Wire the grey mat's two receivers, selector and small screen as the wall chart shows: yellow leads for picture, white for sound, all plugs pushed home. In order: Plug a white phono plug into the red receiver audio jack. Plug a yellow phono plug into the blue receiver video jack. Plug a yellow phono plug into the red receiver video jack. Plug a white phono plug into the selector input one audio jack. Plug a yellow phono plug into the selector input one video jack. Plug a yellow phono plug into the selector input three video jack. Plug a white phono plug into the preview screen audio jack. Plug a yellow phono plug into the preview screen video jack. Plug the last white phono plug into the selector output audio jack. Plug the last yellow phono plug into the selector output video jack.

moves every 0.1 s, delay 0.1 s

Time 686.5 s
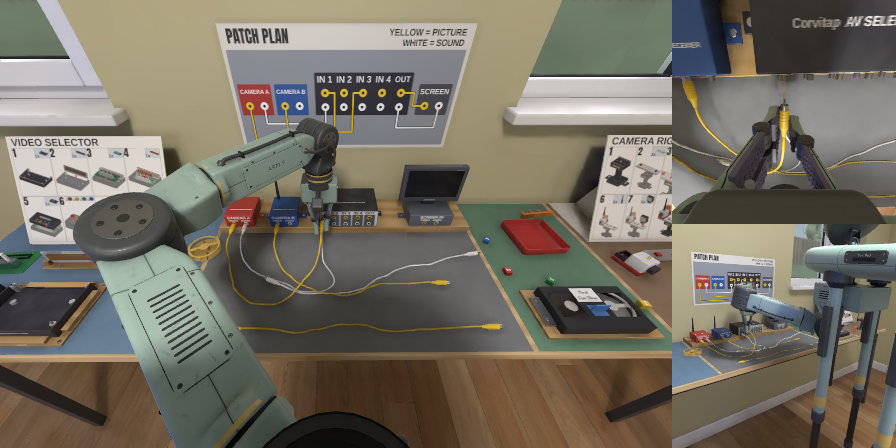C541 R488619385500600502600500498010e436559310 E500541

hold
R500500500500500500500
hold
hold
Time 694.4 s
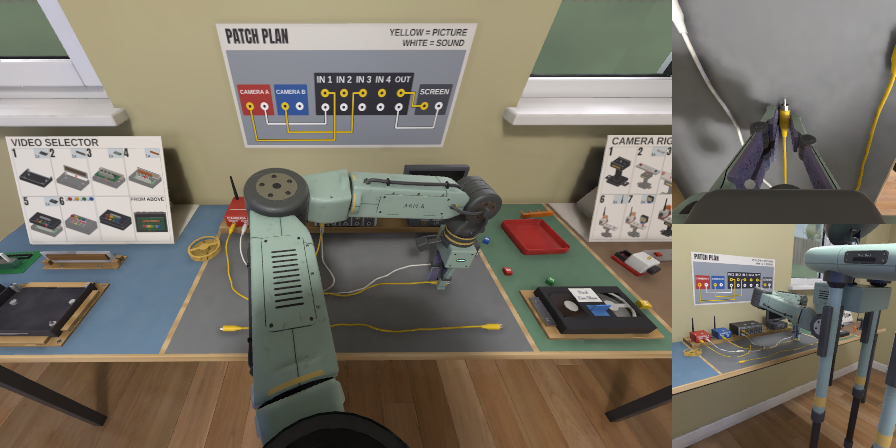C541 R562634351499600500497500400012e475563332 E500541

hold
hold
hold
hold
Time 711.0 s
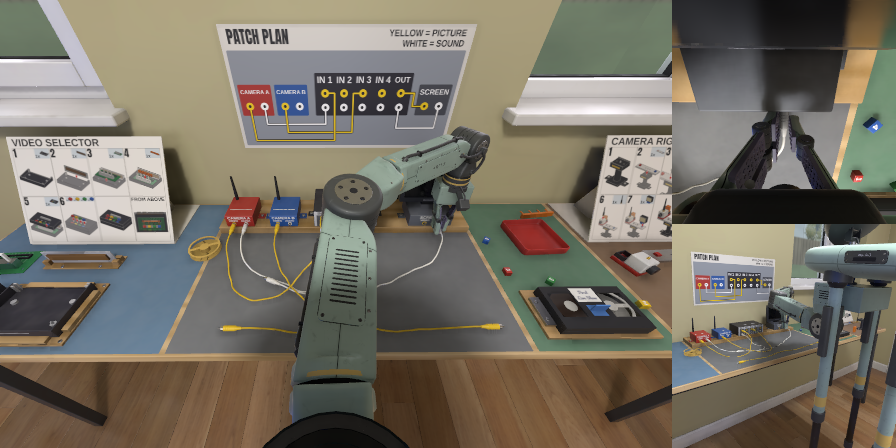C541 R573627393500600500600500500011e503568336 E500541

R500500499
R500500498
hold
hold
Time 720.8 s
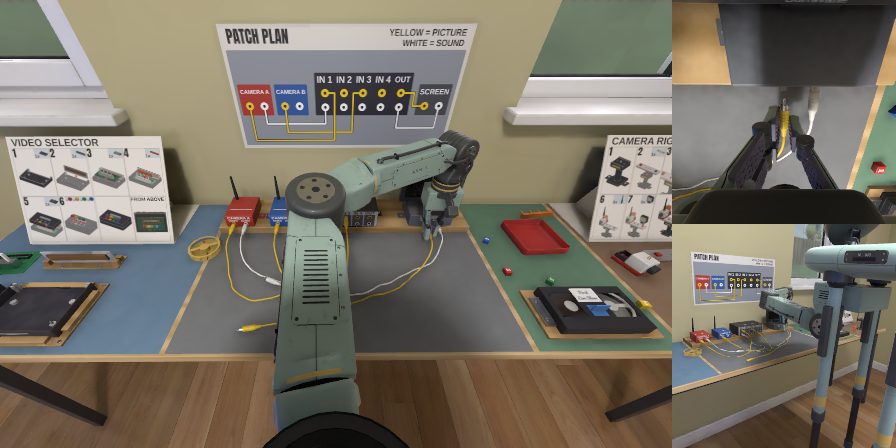C541 R564626387500600501600500500011e489567336 E500541

hold
R500501504
R499502508
R499502509
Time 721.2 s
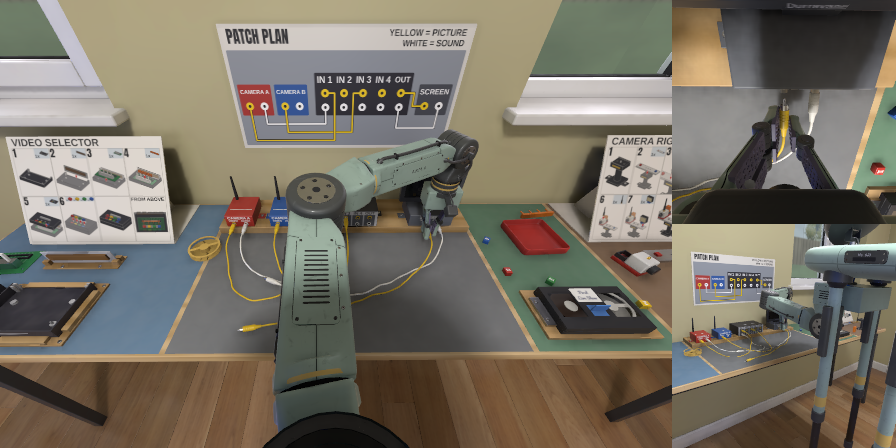C541 R564626388501600501600499500011e489567336 E500541

R499500509
hold
hold
hold
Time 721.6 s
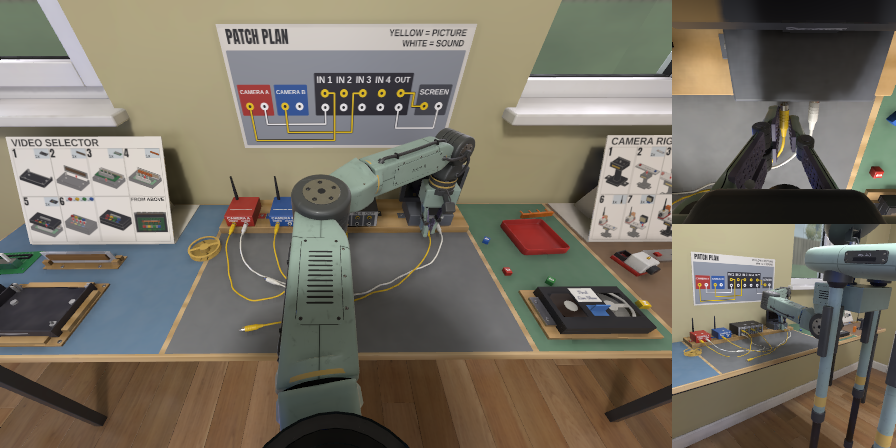C541 R564627390501600501600499500011e491568336 E500541

R500500505
R500500508
R500500510
R500501510
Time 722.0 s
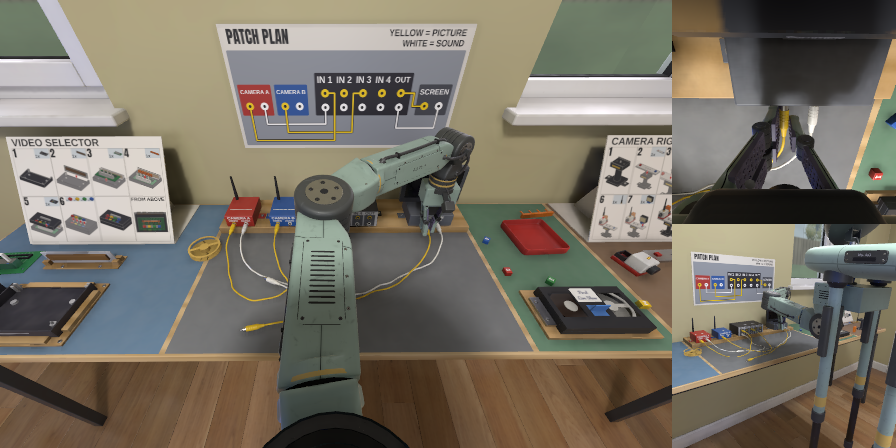C541 R564627392500600500600500500011e492568336 E500541

R499501510
hold
hold
R500501502
R500501499
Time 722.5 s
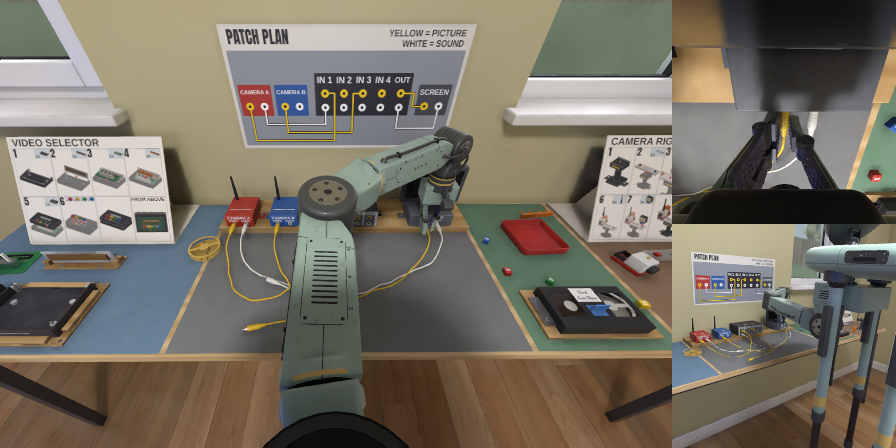C541 R564627393500600500600500500011e494569336 E500541

R500501498
hold
hold
R499500499499500501511
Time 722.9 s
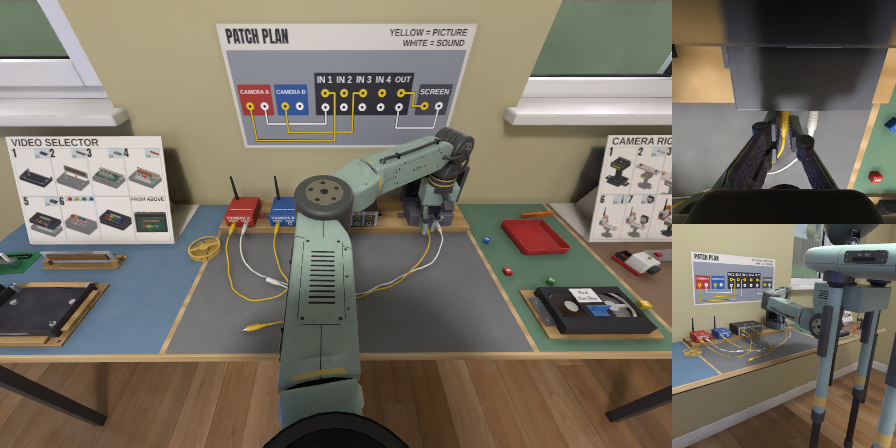C541 R564627393501600502600499500011e492568336 E500541

hold
hold
hold
R500499500
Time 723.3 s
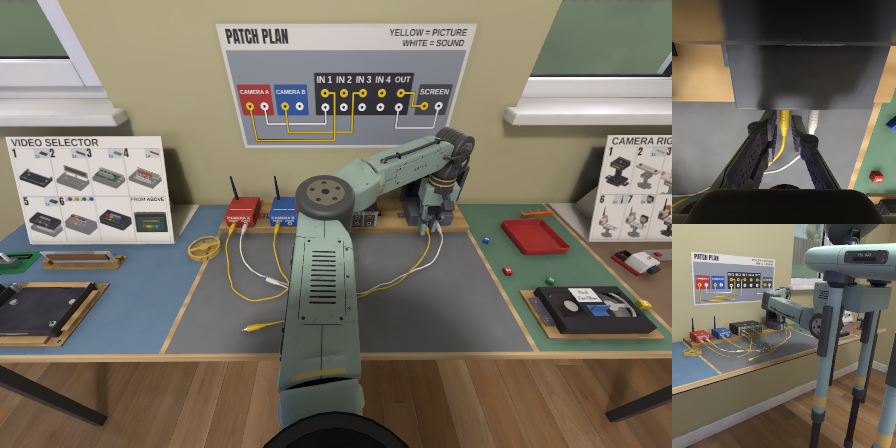C541 R564627392500600501600500500022e493568336 E500541

R500492499
R498484497501499499503
R489480494506496498500e473484494
R478482491511492496505e455481491
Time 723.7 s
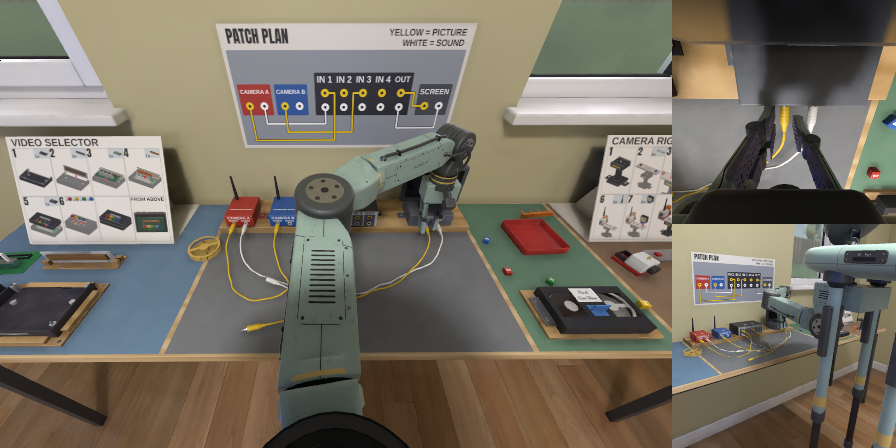C541 R564623392500600502600500501022e492567336 E500541

R469485488514489495500e442483486
R465489487514487493503e438487481
R460492486513487493500e440489477
R455492484512486493500e441490472
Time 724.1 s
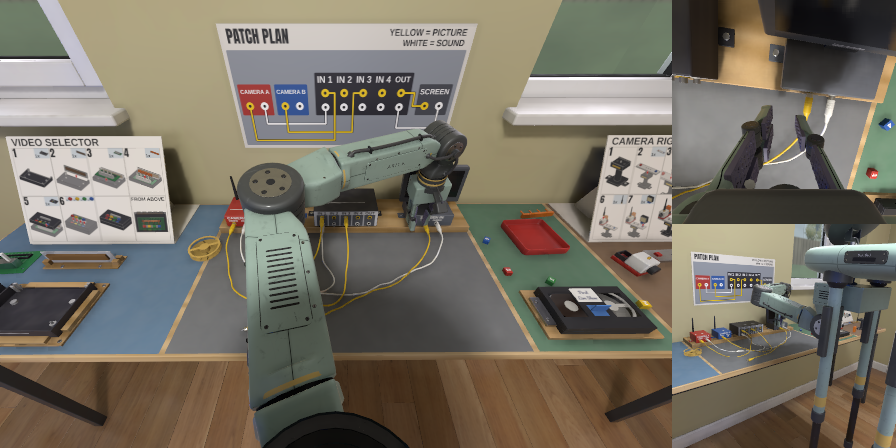C541 R554617388504598518599493512028e471560331 E500541

R450492482510485494500e443492468
R447494481508485495503e446494464
R446496481506486496500e452496463
R445497480504486497500e456497461
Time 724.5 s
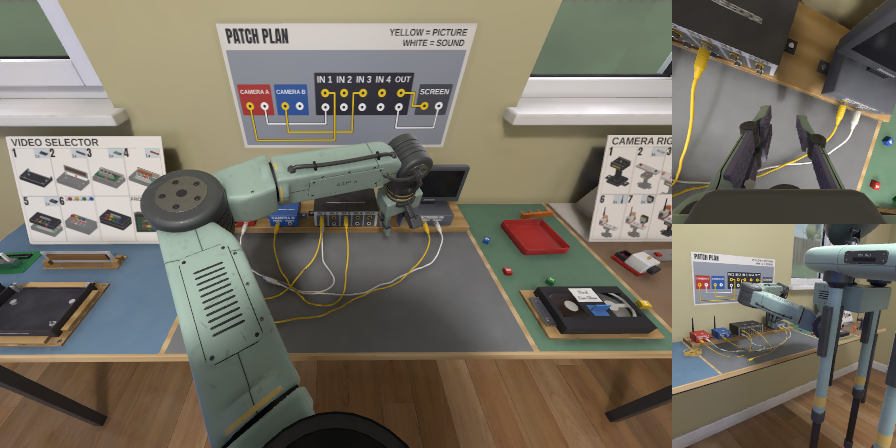C541 R532614381508593537592479532033e447556317 E500541

R445498480501486497500e461499461
R446500480499486498500e466499461
R445501480497486499500e470499461
R445502480496486499500e473500460
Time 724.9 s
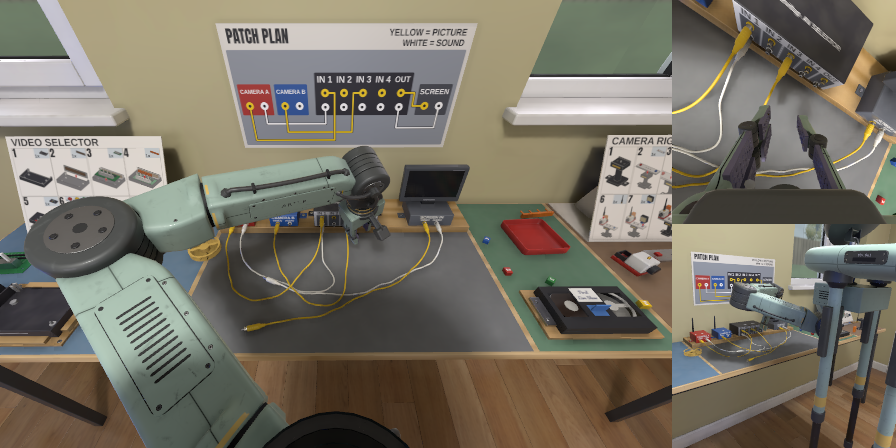C541 R510613372504591542583473549033e429556301 E500541

R445503480494485499500e476502461
R446504479492485498500e479505463
R446506480489484497500e482505466
R450507481487485496500e487504472
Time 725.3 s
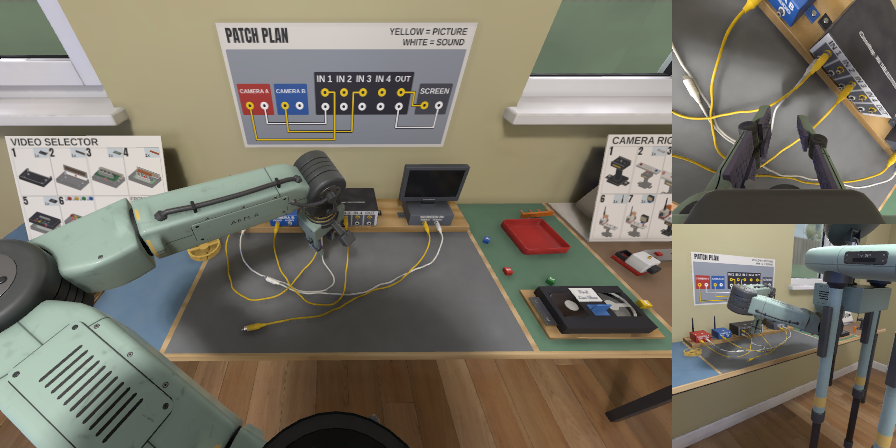C541 R490613365499593537572475565033e418556284 E500541

R454508483486485496500e491503478
R459507484485486496500e494503485
R464507485485487497500e497502492
R470507488486489498500e499500497
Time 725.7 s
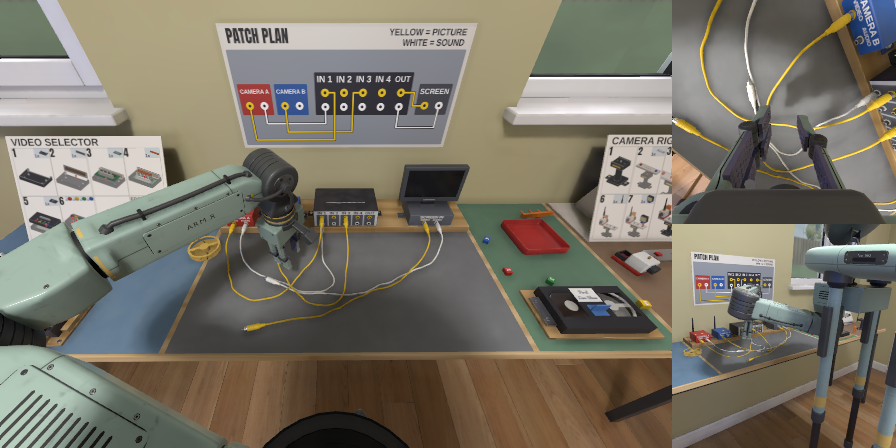C541 R468617356499599517553486584033e414558274 E500541

R479505492489491499500
R487503495492494499500
R494502497
hold
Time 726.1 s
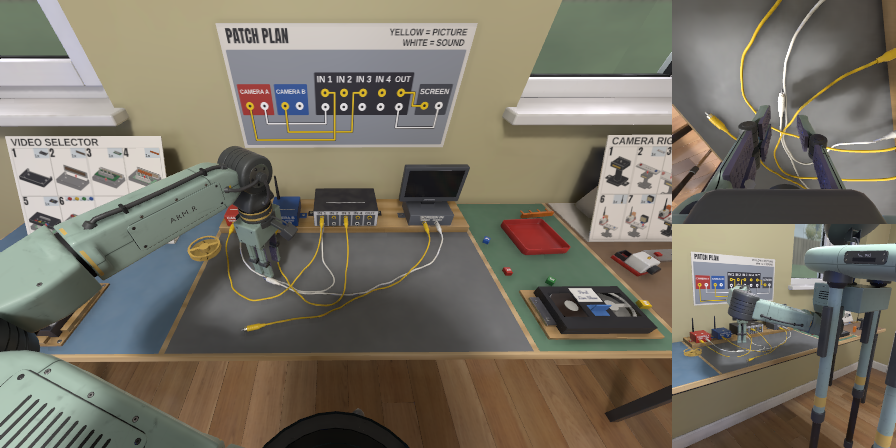C541 R458619352500600501541499591033e413559273 E500541

hold
hold
hold
R495503500500500500497
R488508500
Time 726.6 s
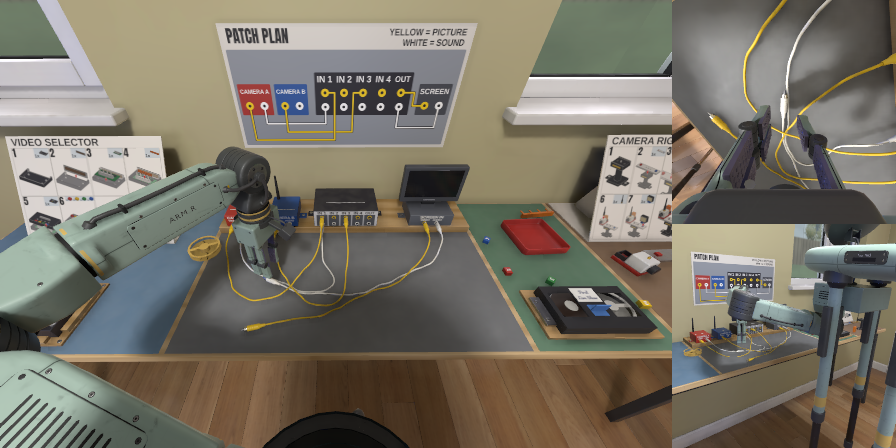C541 R458619352500600500541500591033e413559273 E500541

R477516499500501500489
R471521499500502500487
R472525499500502500500e495512490
R479524499500502501500
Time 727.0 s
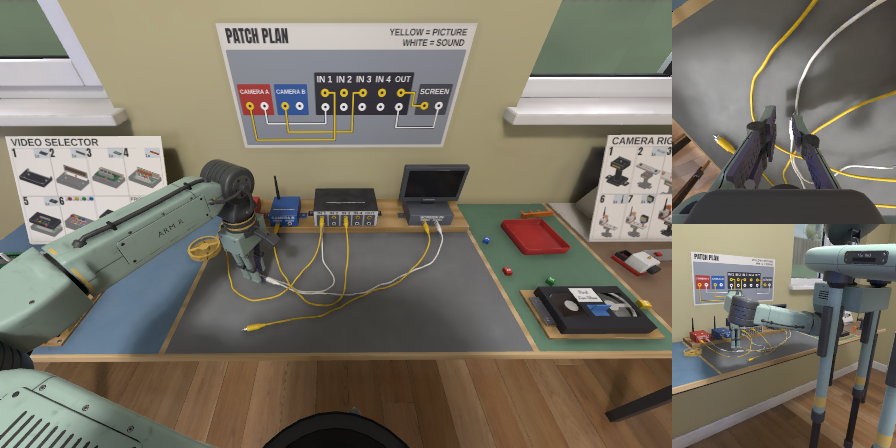C541 R448626352500600500542500591017e411563269 E500541

R488520499
R496513501
R501507504
R504503507
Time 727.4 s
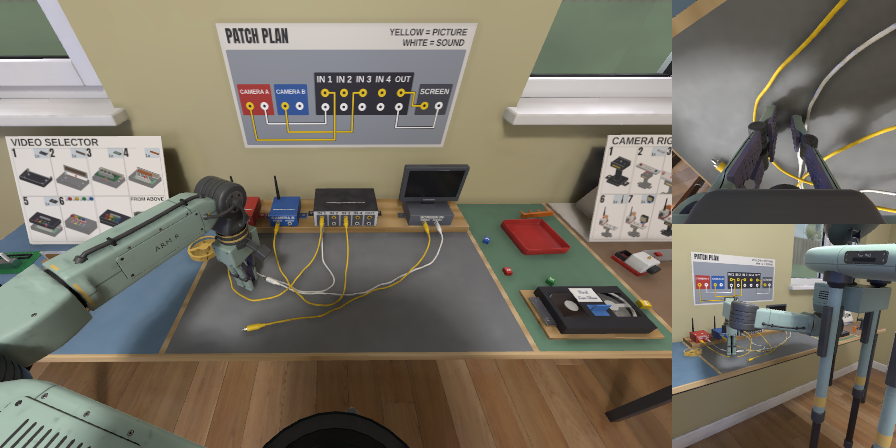C541 R443633351500600500544500590017e410567268 E500541

R505500509
R505499510
R504499510
R505500508
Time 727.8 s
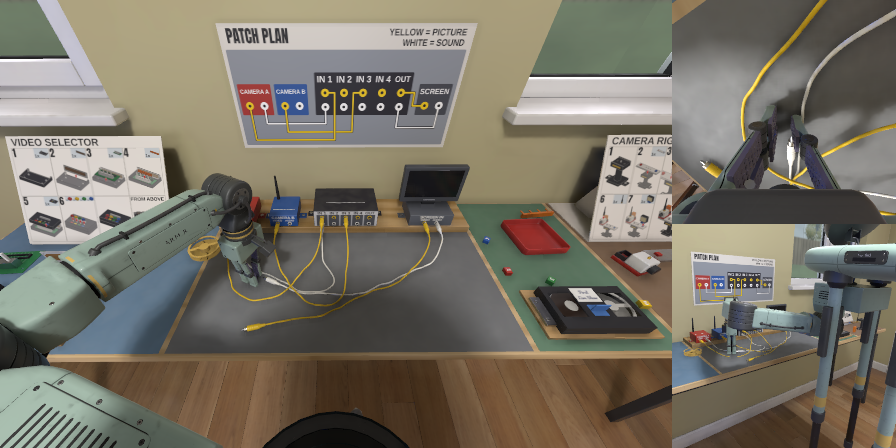C541 R445634355499600500544500590017e411568271 E500541

R509500502
R514500495
R518500491e500495498
R520500490
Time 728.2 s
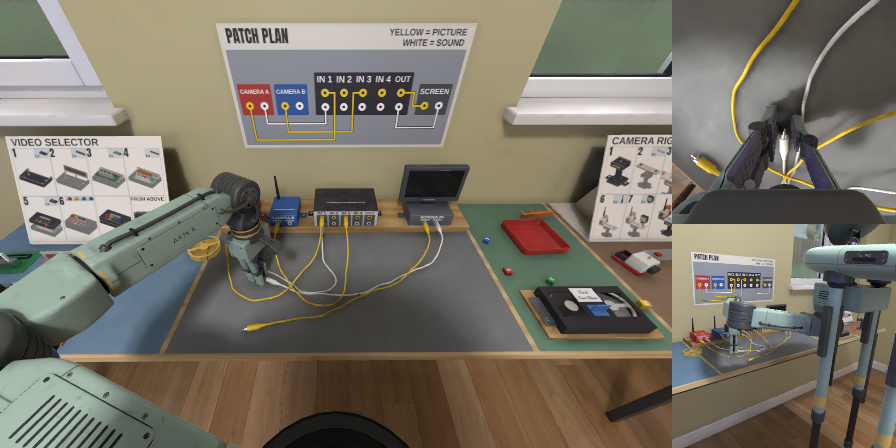C541 R450634355499600500544500590017e412568274 E500541

R519500491
R516500493
R510500495
hold
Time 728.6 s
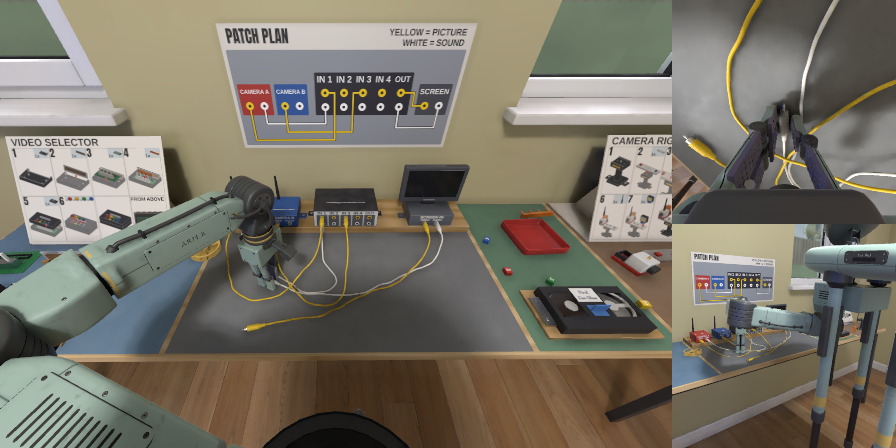C541 R457634352499600500544500590017e412566274 E500541

hold
hold
hold
R502500500
R503500499500500500482
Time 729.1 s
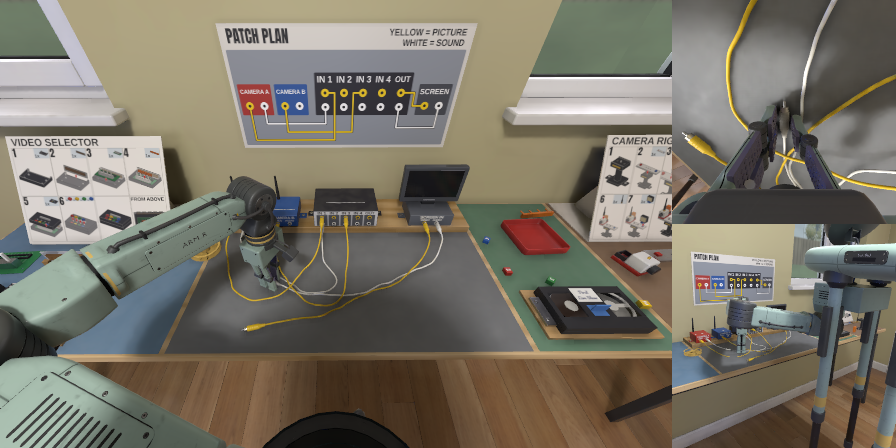C541 R458634351499600500544500590017e412566274 E500541

hold
hold
hold
hold
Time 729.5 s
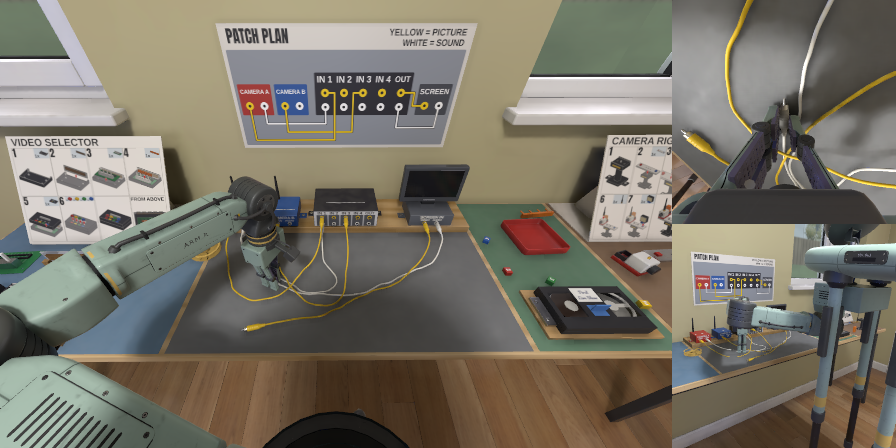C541 R458634351499600500544500590011e412566274 E500541

hold
hold
hold
R500492500
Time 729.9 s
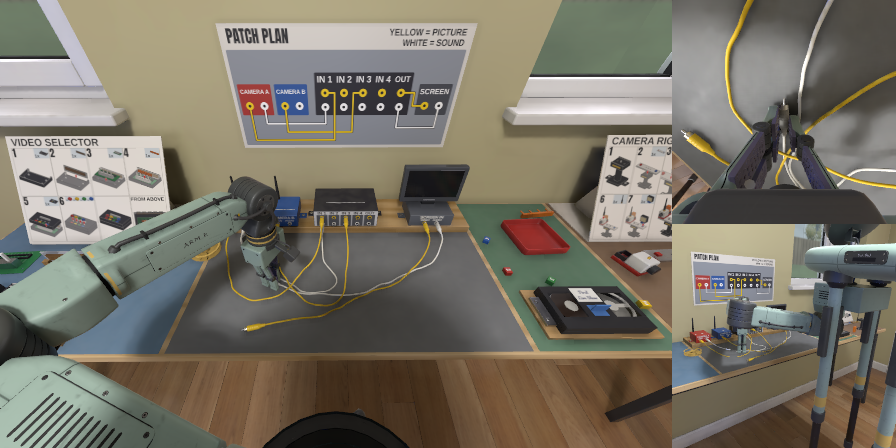C541 R458634351499600500544500590010e412566274 E500541

R502484501501501500500
R507477504506504501500
R513476508511508503500e501487495
R518477511514511504500e502487497
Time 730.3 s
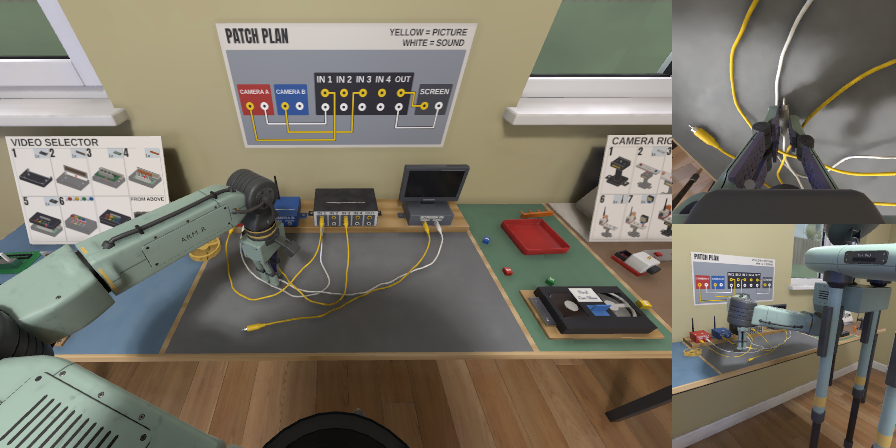C541 R459630352499600501545499589010e412564273 E500541

R522480512514513504500e502490499
R525483514514513505500
R528485515513514505500
R532487518512515505500
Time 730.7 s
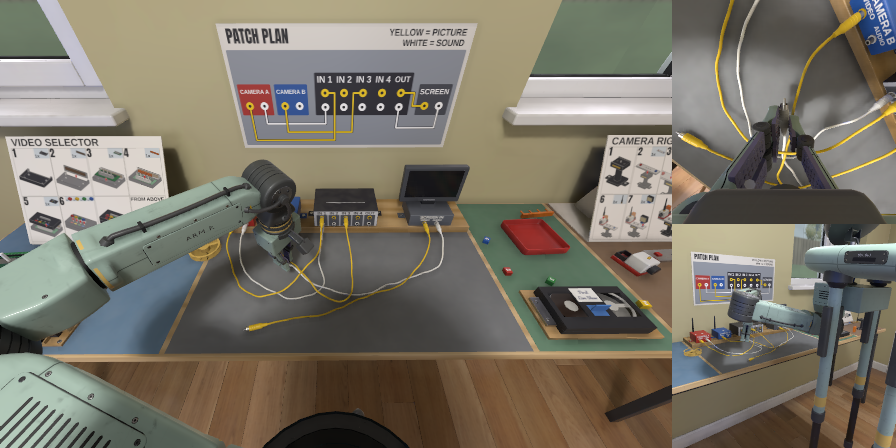C541 R467621356495598521559486580010e413560273 E500541

R536488520511516505500
R541491522508517505500e514492529
R545493524506519505500e518493535
R547497525502519504500e522497540
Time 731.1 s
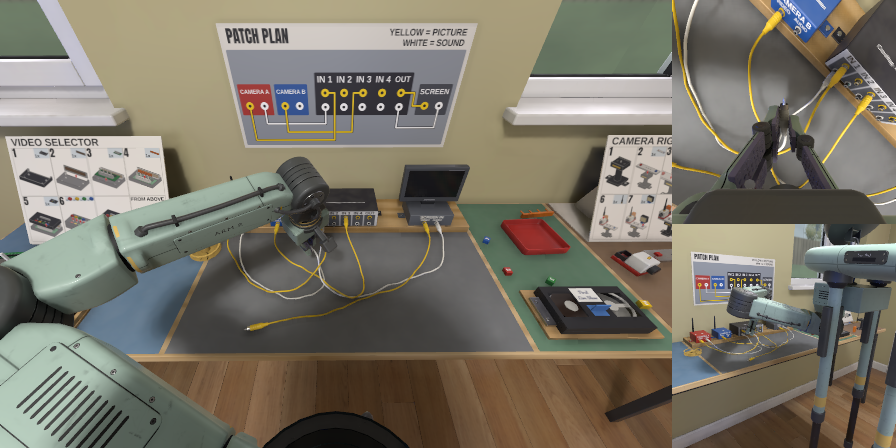C541 R483615365495592539578479559010e417557282 E500541

R547501524499519503500e526500542
R545505522495518504500
R540506520493518504500
R535508517490517504500
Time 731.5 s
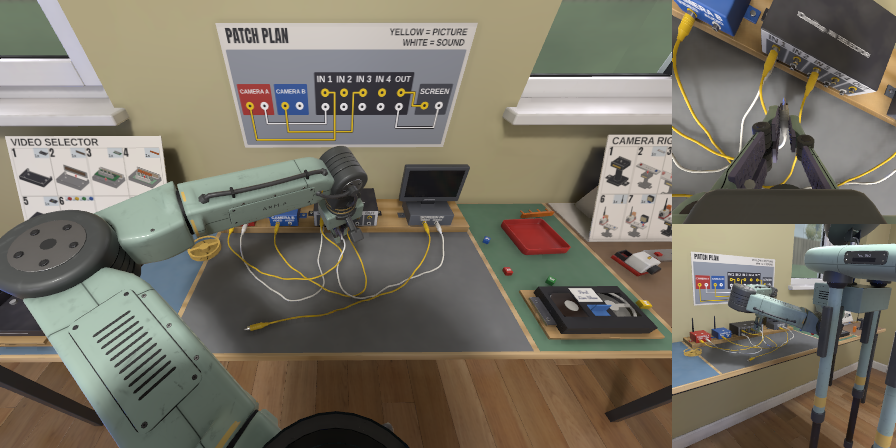C541 R502615375500592538592485536010e428556300 E500541

R530509515489515504500
R527510513487514504500e534503532
R523511511486513503500
R519512510485512503500
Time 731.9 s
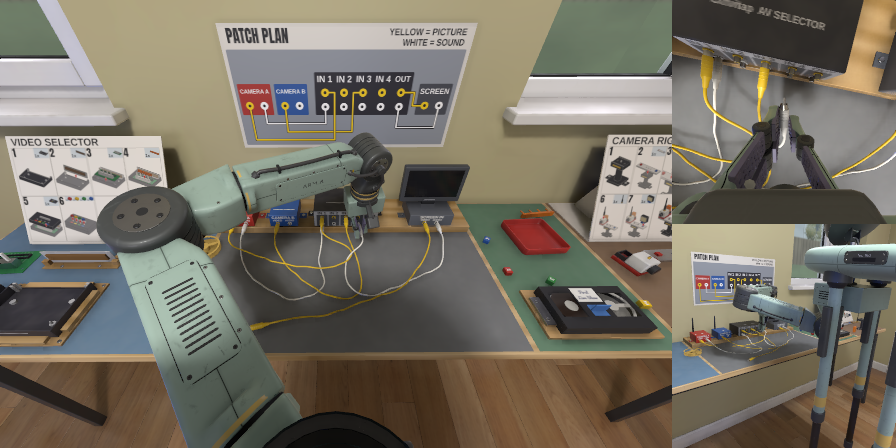C541 R514618381501597525598494518010e441559314 E500541

R516514510486510502500
R511515510491507501500
R505514509496503501500
R501509506
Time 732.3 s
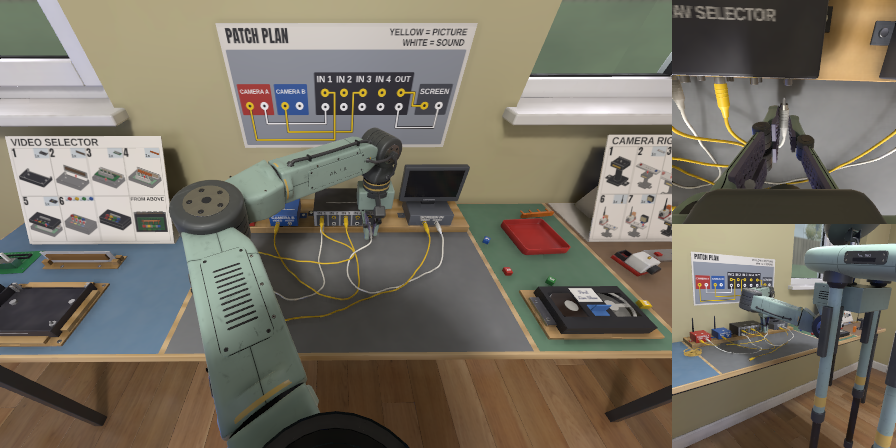C541 R522624385501600504600499502010e454564324 E500541

hold
hold
hold
hold
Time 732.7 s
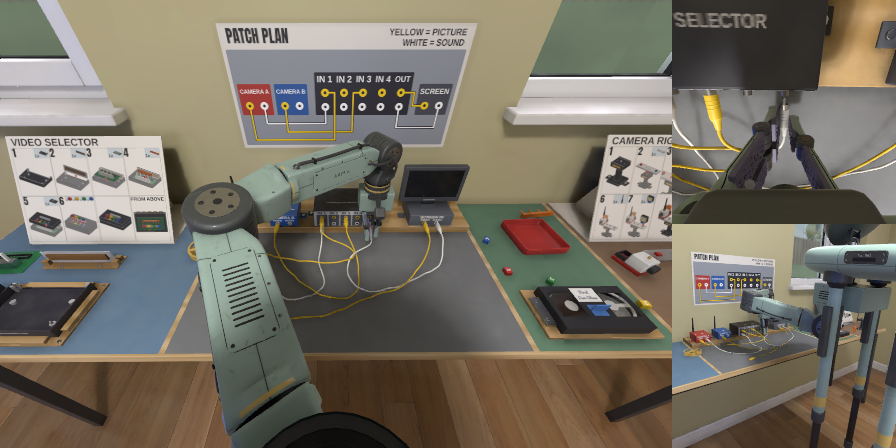C541 R522627387500600502600500501010e455565325 E500541

hold
R500500504499501500500
R500501507
R500501508
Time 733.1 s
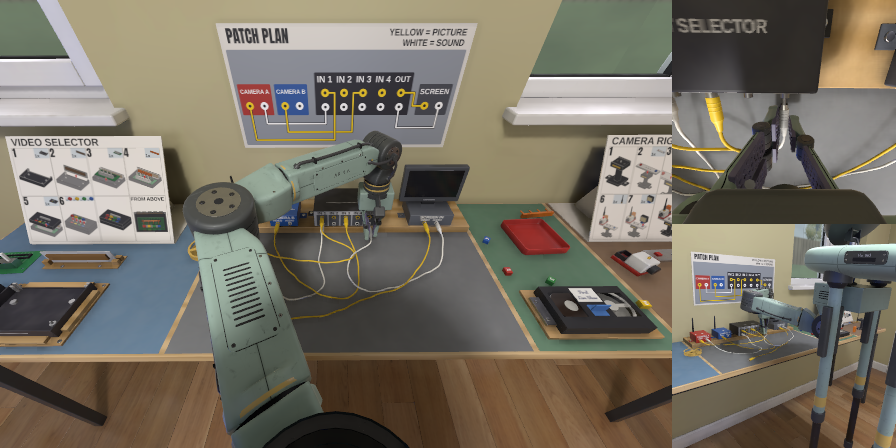C541 R522627388500600502600500500010e456565325 E500541

R500500508
R500500505
R500500503
R500500502501500499500
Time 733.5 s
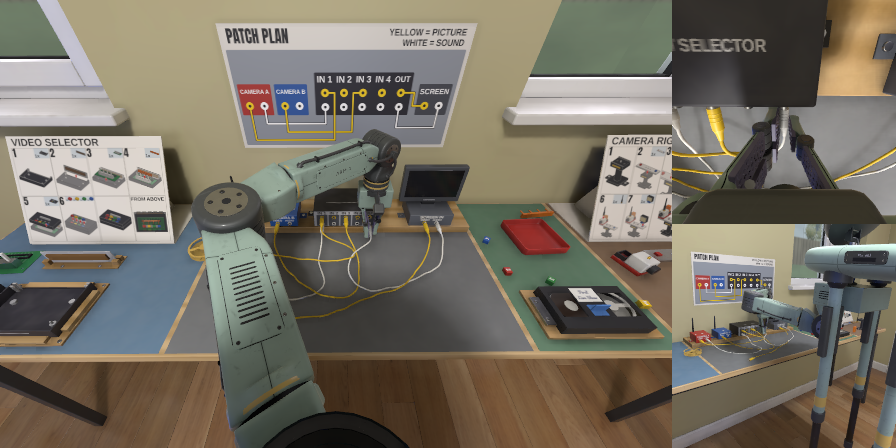C541 R522627390500600501600500500010e458566327 E500541

hold
hold
R500500505
R500500508
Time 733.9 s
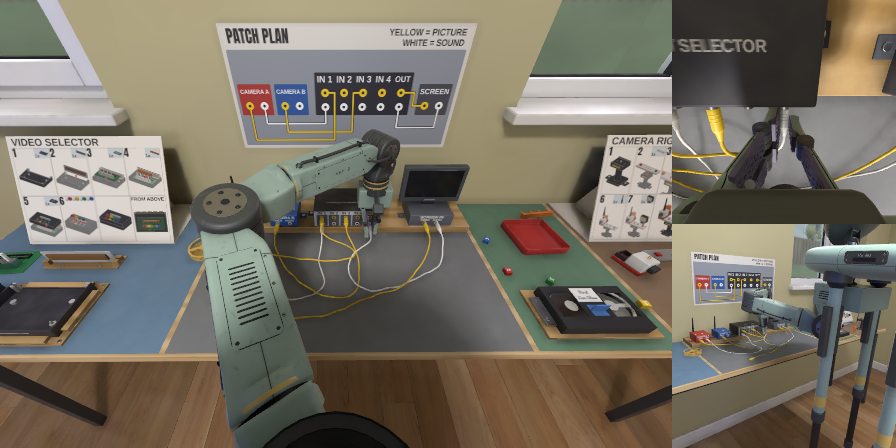C541 R522627390500600501600500500010e457566327 E500541

R500500509
R500500510
R500500509
hold
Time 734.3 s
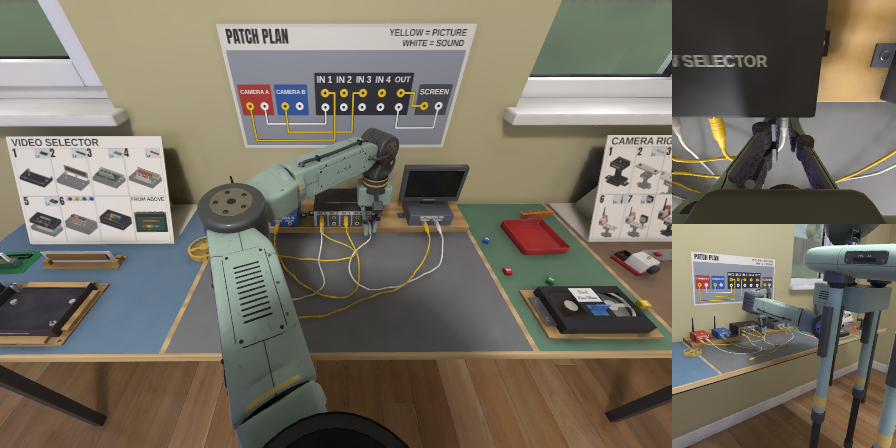C541 R522627393500600500600500500010e459567328 E500541

R500500505502500500500
hold
Re501496500
R500500502
R500500499
R500500498
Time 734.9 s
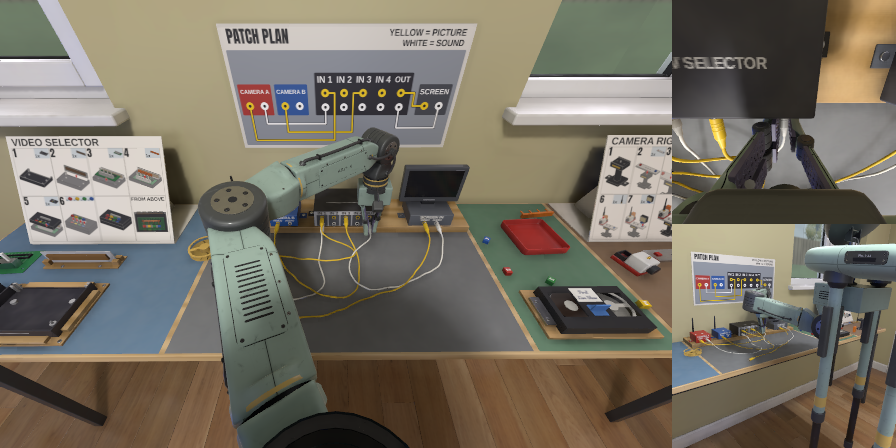C541 R522627393500600501600500500010e459566328 E500541

hold
hold
R500500499499500500511
hold
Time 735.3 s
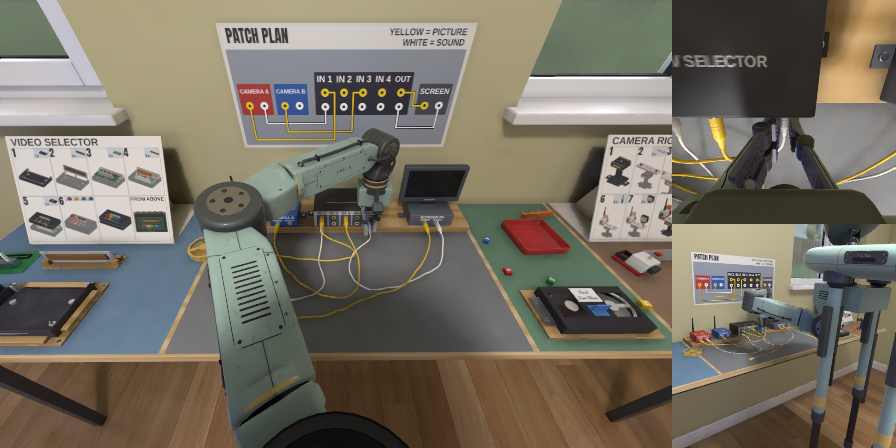C541 R522627392500600502600500500010e458566327 E500541

R500500499500500500500
hold
R500498500
R500491500
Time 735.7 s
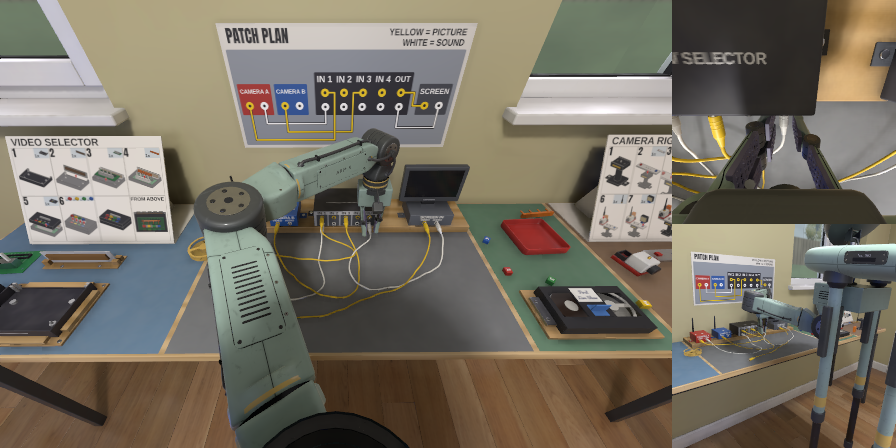C541 R522627392500600502600500500022e458566327 E500541

R500483499
R498472496501498500500
R496466493503496500503e492479491
R491471489507492499500
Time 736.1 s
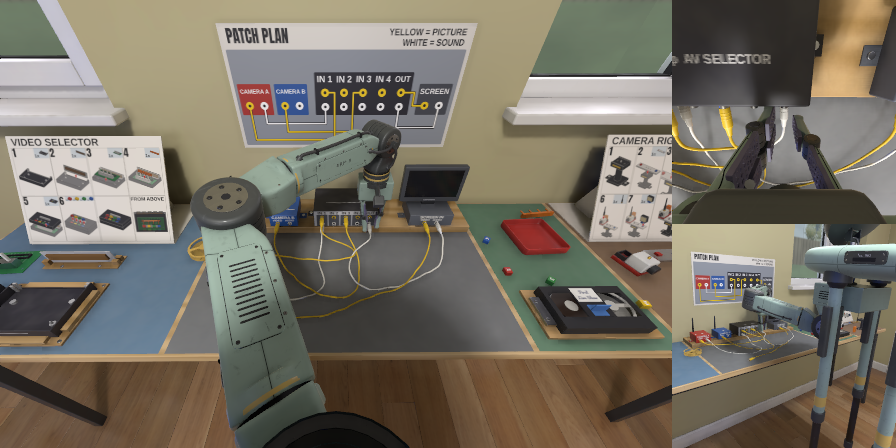C541 R522622392500600502600500500022e458563326 E500541

R486479486511487498505
R482487483512484497500
R481488481511483496500
R480489480510483496500e469488470
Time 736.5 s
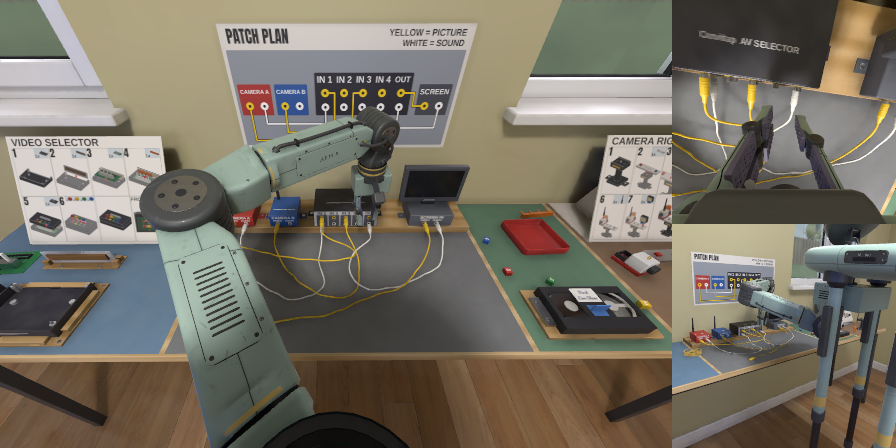C541 R517611386501599516598496517028e447556318 E500541

R478490479509483495504e470488468
R477491477508483495500
R476492476506482495500
R473493474505481494500
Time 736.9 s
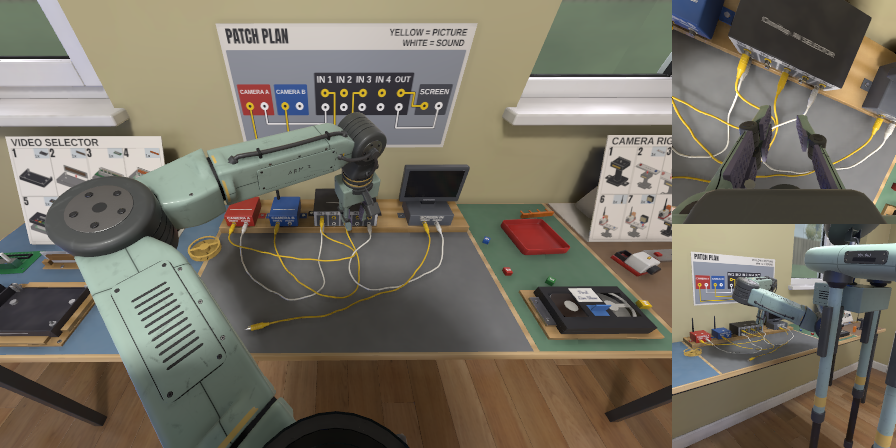C541 R508606377502595531591486539032e434551305 E500541

R471494472504481494500
R470495470502480494500e477494460
R470497469500480495500
R467498467498480495500
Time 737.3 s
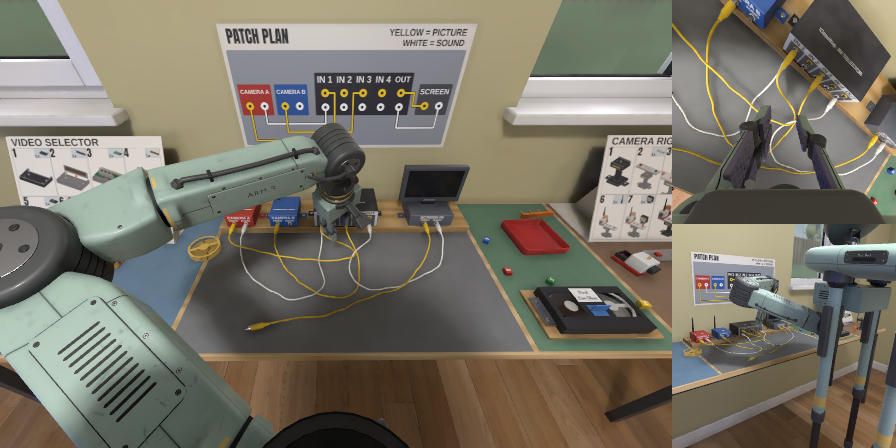C541 R497604366500593537575475561032e424550289 E500541

R467500467497481495500
R468502468496481495500
R469504468495480496500e489500464
R471506470494481496500e492498466
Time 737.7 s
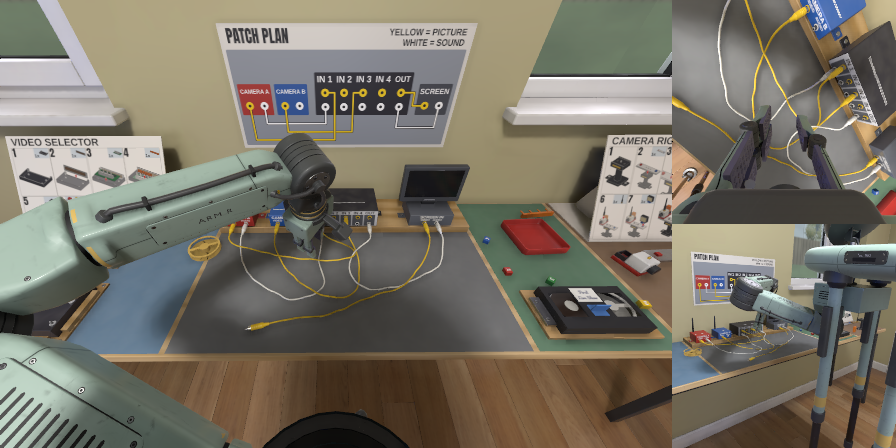C541 R483603352497594534553472580032e416550272 E500541

R472508471494481495500
R474509473493481495500
R475511474493481495500
R476513475492481495500
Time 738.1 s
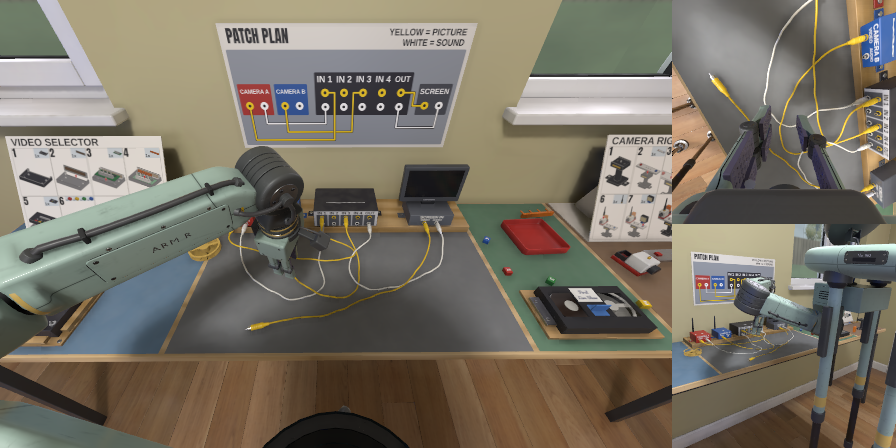C541 R473606341495596527530475592032e413551258 E500541

R477514476492481495500
R479514478492482496500
R480516479492482496500e500501482
R482516481491483496500
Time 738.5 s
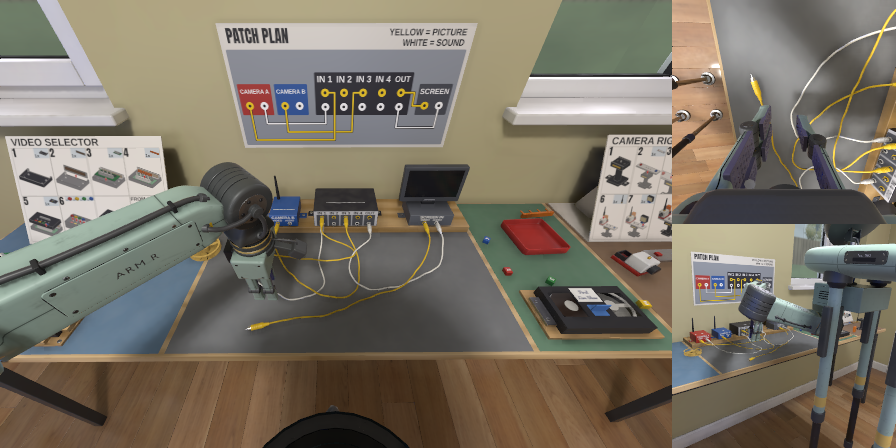C541 R462612330497599514499486599032e411553248 E500541

R484515483492484497500
R487513487493488498500
R492509491495492498500
R496504496
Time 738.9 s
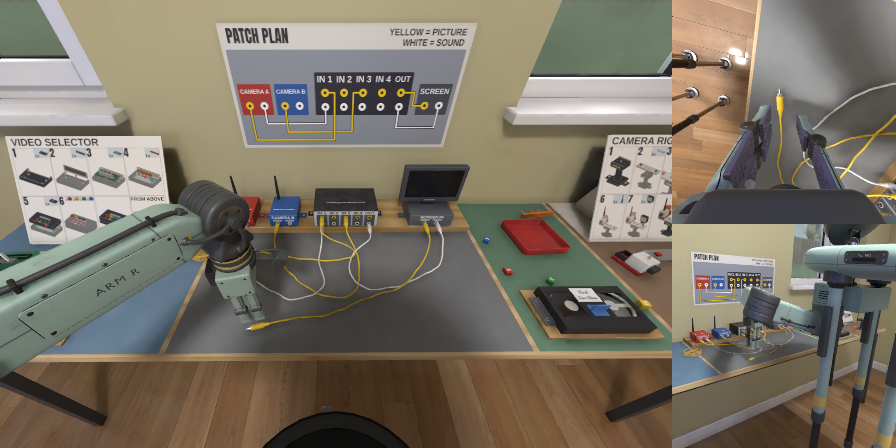C541 R455618323500600502476498597032e411554243 E500541

hold
hold
R500500500
R500500500500499500500
hold
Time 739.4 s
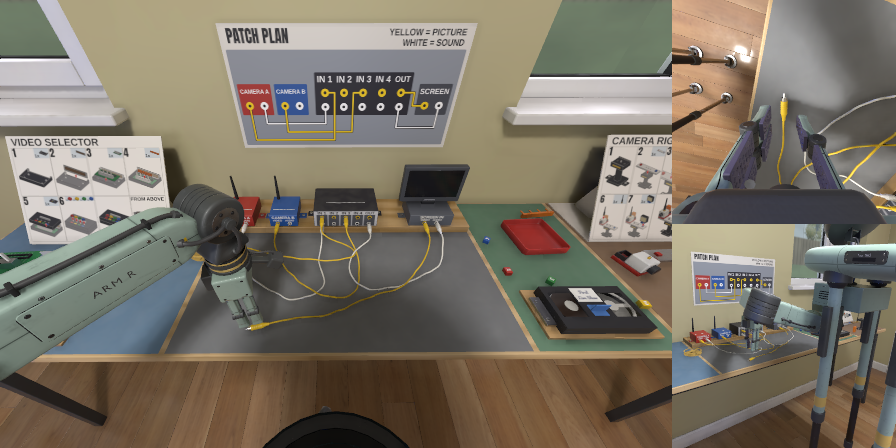C541 R454619322501600500473500596032e411555242 E500541

hold
R501507500500501501497
R503516501500501501488
R504527501
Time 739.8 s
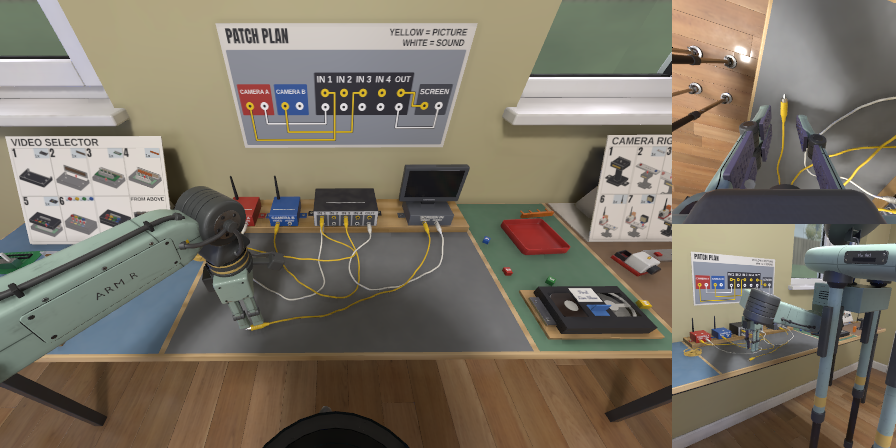C541 R454621322500600500473500596030e410555242 E500541

R504533501500501500500e497511508
R503529501
R502518501
R500509500
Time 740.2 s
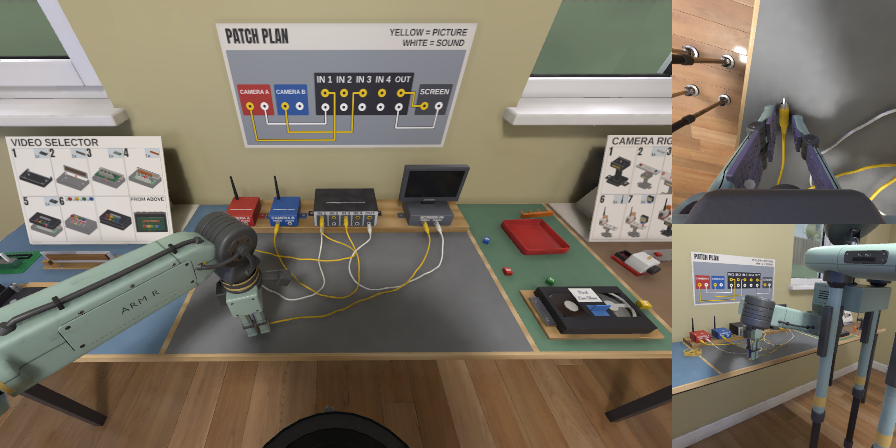C541 R456633322500600500474500597020e409559245 E500541

hold
hold
R500500500500500500480
hold
hold
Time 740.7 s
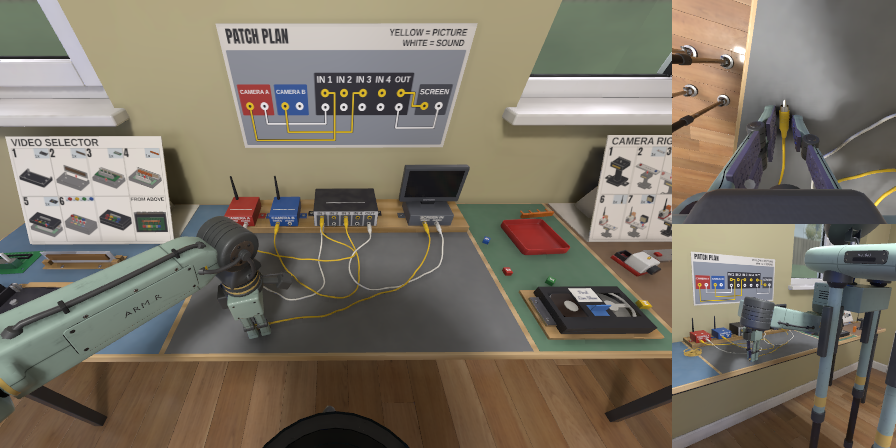C541 R456634322500600500474500597019e409561246 E500541

hold
hold
hold
hold
